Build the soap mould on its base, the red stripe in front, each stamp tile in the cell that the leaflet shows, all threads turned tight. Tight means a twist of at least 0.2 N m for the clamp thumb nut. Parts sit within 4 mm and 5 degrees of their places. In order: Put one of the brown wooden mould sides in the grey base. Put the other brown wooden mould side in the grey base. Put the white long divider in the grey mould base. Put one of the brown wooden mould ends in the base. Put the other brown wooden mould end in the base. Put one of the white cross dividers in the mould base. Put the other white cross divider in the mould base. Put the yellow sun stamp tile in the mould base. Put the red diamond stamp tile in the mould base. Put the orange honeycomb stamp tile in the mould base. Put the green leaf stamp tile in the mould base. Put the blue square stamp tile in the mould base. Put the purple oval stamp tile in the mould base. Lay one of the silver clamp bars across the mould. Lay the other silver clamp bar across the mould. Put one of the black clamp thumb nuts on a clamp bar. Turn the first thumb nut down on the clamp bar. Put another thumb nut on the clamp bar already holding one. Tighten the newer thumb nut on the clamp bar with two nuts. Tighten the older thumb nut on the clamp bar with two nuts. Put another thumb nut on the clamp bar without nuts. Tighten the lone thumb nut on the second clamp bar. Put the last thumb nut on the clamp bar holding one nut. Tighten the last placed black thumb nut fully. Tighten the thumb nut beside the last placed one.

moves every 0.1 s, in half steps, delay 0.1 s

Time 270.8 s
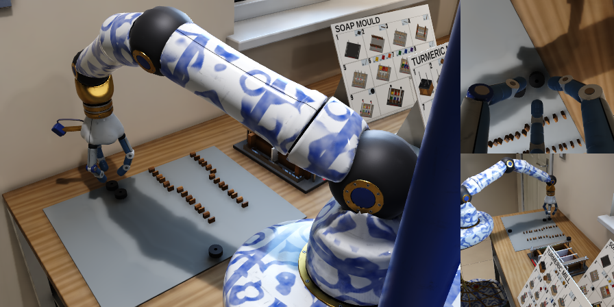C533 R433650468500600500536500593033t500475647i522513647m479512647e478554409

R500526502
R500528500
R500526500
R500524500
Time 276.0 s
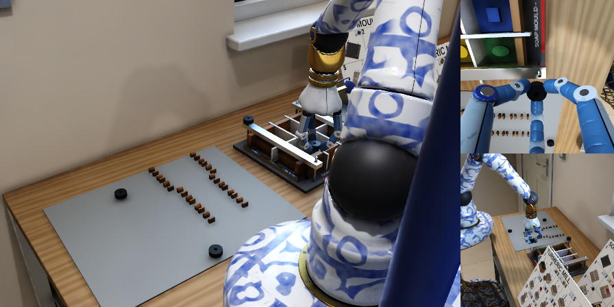C533 R551634472500600500517500401020t500481646i515509646m484509646e565515416

R500500502500500500500
R500500500t500512494i487491493
hold
R500502500
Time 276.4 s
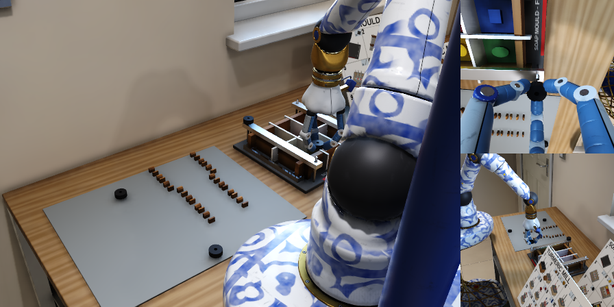C533 R552634473500600500520500402020t500481646i515509646m484509646e567516416

R500504502e508504503
R500508502500498500500e513508505
R500510500e513508505
R500512498e513508507
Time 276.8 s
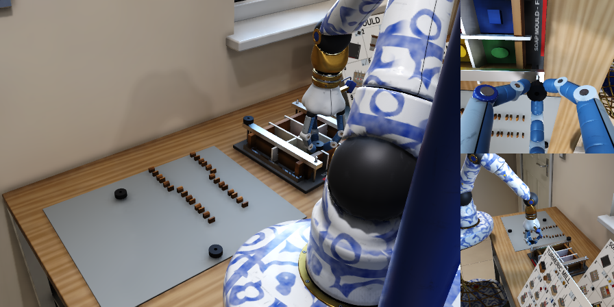C533 R552635473500600500520500402020t500481646i516509646m484509646e569516416

R500510500e513508507
R500510500e511508505
R500510500e511510505
R500510500e513510505
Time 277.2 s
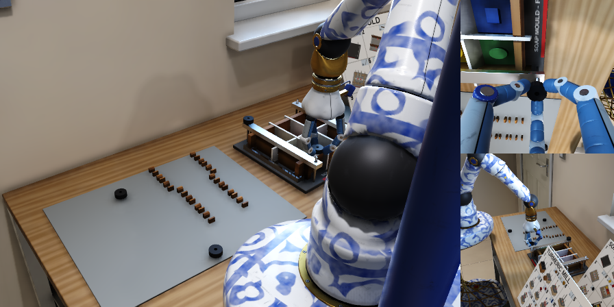C533 R552637473500600500521500402020t500481646i516509646m484509646e571518418

R500510500e513510507
R502512500e511508507
R500512500e511510507
R500510500e507508505
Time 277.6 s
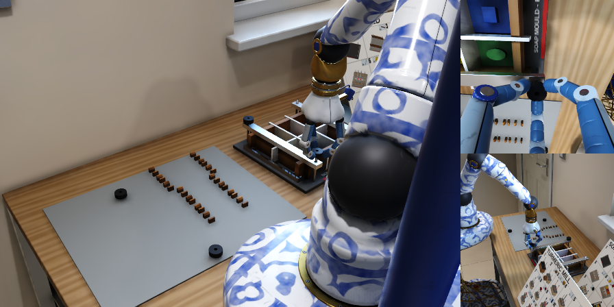C533 R552640473500600500521500402020t500481646i516509646m484509646e573520419

R500510500e503506506
R500510500e501506506
R500510500e501506506
R500506500e498502504
